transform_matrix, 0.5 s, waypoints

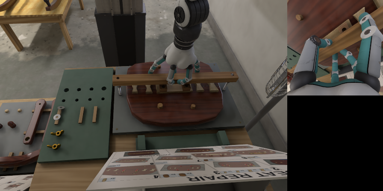R 507 218 954, -2 -1 -100, 100 -1 -2, 30, tips 0 -26 146, 89 -30 144, 13 17 145, -13 17 146, -89 -29 145. Base. Camera 958 70 1435, -61 4 -79, 6 100 1
matrix: 0.006 1.000 -0.022 0.507 1.000 -0.006 -0.013 0.218 -0.013 -0.022 -1.000 0.954; gripper: 0.030; thumb: 0.000 -0.026 0.146; index: 0.089 -0.030 0.144; middle: 0.013 0.017 0.145; ring: -0.013 0.017 0.146; little: -0.089 -0.029 0.145
base: 0.000 0.000 0.000

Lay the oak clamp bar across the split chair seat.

matrix: 0.006 1.000 -0.016 0.506 1.000 -0.007 -0.020 0.218 -0.020 -0.016 -1.000 0.947; gripper: 0.015; thumb: 0.000 0.006 0.124; index: 0.089 -0.029 0.145; middle: 0.020 -0.007 0.135; ring: -0.020 -0.007 0.136; little: -0.089 -0.028 0.146
